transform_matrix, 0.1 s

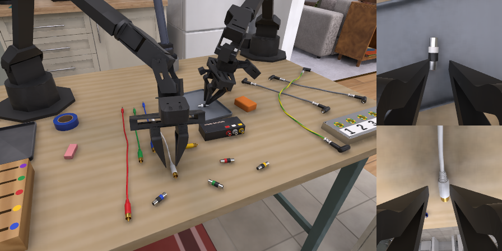R 520 -245 25, 38 -14 -91, 29 96 -3, 20. L 336 -25 26, -16 -22 -96, -93 36 8, 19. Camera 871 -412 385, -71 42 -57, 51 86 1
right matrix: -0.877 0.292 0.382 0.520 0.256 0.956 -0.144 -0.245 -0.407 -0.028 -0.913 0.025; gripper: 0.020
left matrix: -0.324 -0.932 -0.164 0.336 -0.908 0.355 -0.222 -0.025 0.265 0.077 -0.961 0.026; gripper: 0.019

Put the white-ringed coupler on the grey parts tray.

right matrix: -0.874 0.294 0.388 0.517 0.257 0.956 -0.145 -0.248 -0.413 -0.027 -0.910 0.058; gripper: 0.039
left matrix: -0.329 -0.931 -0.159 0.334 -0.905 0.359 -0.229 -0.022 0.270 0.069 -0.960 0.058; gripper: 0.037
